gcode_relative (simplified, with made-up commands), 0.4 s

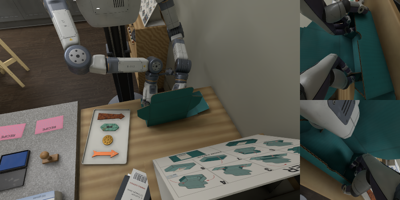R 423 105 40, -15 -28 -95, 99 -2 -15, 34, tips 15 13 124, 15 82 125, 6 43 74, -10 40 66, -21 40 59. L 491 262 42, 49 29 -82, -54 84 -2, 0, tips 16 -39 124, 17 -51 125, 6 -45 63, -10 -42 56, -22 -42 51. Base. Camera 899 -7 747, -57 15 -81, 23 97 2

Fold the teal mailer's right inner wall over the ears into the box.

T1 G91 G1 X0.0 Y-2.6 Z-1.4 A-5.1 B0.1 C0.5 S34.4
T1 M100 (index) -0.4 -1.9 0.8
